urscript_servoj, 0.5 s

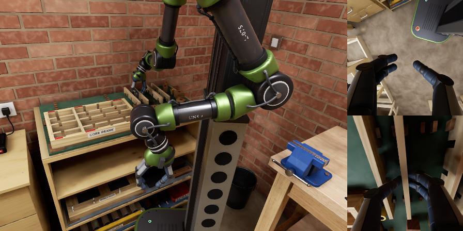R joints 74 12 69 39 -92 73, 263 -615 906, 0 0 -100, -86 -50 0, 5, tips 0 -12 144, 12 11 147, -12 11 146. L joints 9 -48 128 0 -108 0, 133 227 971, 20 3 -98, -97 -15 -21, 32, tips 0 25 145, 12 -24 146, -12 -24 146. Torso joints 838. Base. Camera 111 739 1513, -6 -87 -49, -100 2 7
servoj([1.2945, 0.2050, 1.2097, 0.6728, -1.6082, 1.2764]) # right
rq_move(245) # right
set_thumb([0.000, -0.012, 0.144]) # right
set_index([0.012, 0.011, 0.147]) # right
set_middle([-0.012, 0.011, 0.146]) # right
servoj([0.1488, -0.8365, 2.2309, 0.0008, -1.8849, 0.0004]) # left
rq_move(190) # left
set_thumb([0.000, 0.025, 0.145]) # left
set_index([0.012, -0.024, 0.146]) # left
set_middle([-0.012, -0.024, 0.146]) # left
set_torso([0.838])
set_base([0.000, 0.000, 0.0000])

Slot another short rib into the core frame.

servoj([1.1823, 0.0509, 1.6301, 0.6837, -1.7433, 1.5309]) # right
rq_move(255) # right
set_thumb([0.000, 0.018, 0.125]) # right
set_index([0.012, -0.016, 0.132]) # right
set_middle([-0.012, -0.015, 0.133]) # right
servoj([0.1557, -0.8359, 2.2301, -0.0020, -1.8849, -0.0069]) # left
